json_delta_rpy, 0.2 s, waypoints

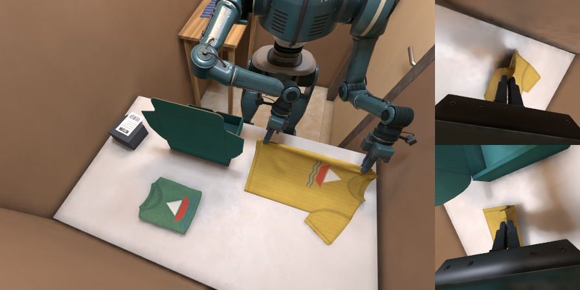R 434 -24 122, 43 -17 -89, -89 9 -45, 4. L 474 334 120, 44 0 -90, 89 -9 44, 4. Base. Camera 878 -81 832, -47 -16 -87, -24 97 -4

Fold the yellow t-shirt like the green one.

{"right": {"position": {"x": -13.5, "y": 1.8, "z": -12.0}, "rotation": {"roll": -0.1, "pitch": -0.2, "yaw": -0.1}, "grip": 0.05}, "left": {"position": {"x": -13.6, "y": 1.8, "z": -13.1}, "rotation": {"roll": -0.2, "pitch": -0.6, "yaw": 0.5}, "grip": 0.00}, "base": {"forward": 0.2, "left": -0.1, "turn_left": 0.0}}
